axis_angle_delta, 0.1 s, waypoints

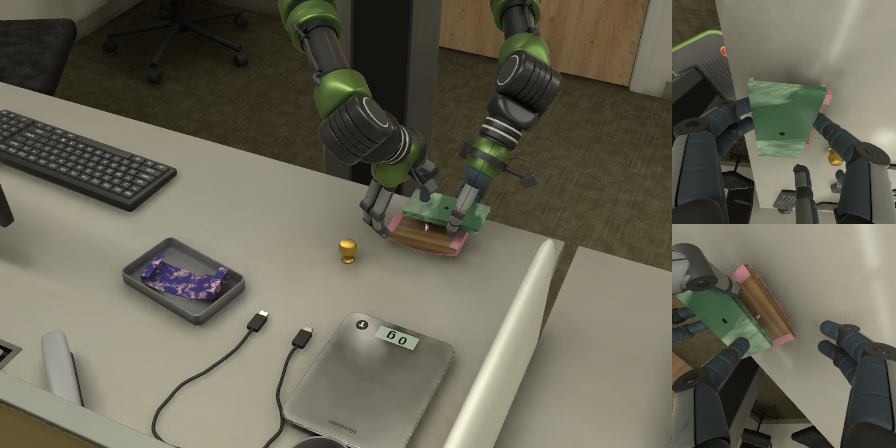R 517 17 87, -20 10 -97, 60 -77 -20, 75, tips 0 -47 146, 12 46 147, -12 45 147. L 485 114 60, -12 -24 -96, 91 -41 -1, 60, tips 0 38 145, 12 -38 147, -12 -38 146. Base. Camera 1580 -72 907, -78 -1 -62, -1 100 0

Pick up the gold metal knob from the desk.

right position: 0.5 -1.5 0.1; rotation: 0.13 -0.26 0.96 25.6; gripper: 5.6; thumb: 0.0 1.1 0.0; index: 0.0 -1.1 0.0; middle: 0.0 -1.1 0.0
left position: 1.3 -2.7 0.0; rotation: -0.92 0.38 -0.08 0.6; gripper: 4.4; thumb: 0.0 -1.8 -0.3; index: 0.0 1.4 -0.1; middle: 0.0 1.4 -0.2
base: 0.0 0.0 0.0
